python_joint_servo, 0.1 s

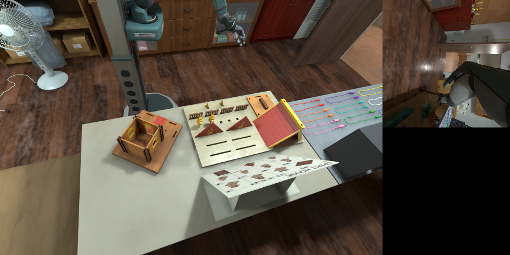R joints -4 46 108 -30 -58, 691 21 933, 50 -48 -72, 69 72 0, 11, tips 15 28 124, 15 65 125, 6 44 74. Torso joints 708. Base. Camera 184 -1073 1588, 12 54 -84, 99 -9 8
arm.servo_j([-0.065, 0.808, 1.892, -0.517, -1.007])
arm.gripper.move(0.011)
arm.move_thumb(0.015, 0.028, 0.124)
arm.move_index(0.015, 0.065, 0.125)
arm.move_middle(0.006, 0.044, 0.074)
torso.move(0.708)
base.move(0.000, 0.000, 0.000)

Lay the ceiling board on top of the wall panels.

arm.servo_j([-0.065, 0.804, 1.898, -0.521, -1.007])
arm.gripper.move(0.012)
arm.move_index(0.016, 0.065, 0.126)
arm.move_middle(0.006, 0.044, 0.073)
base.move(0.011, 0.000, 0.004)
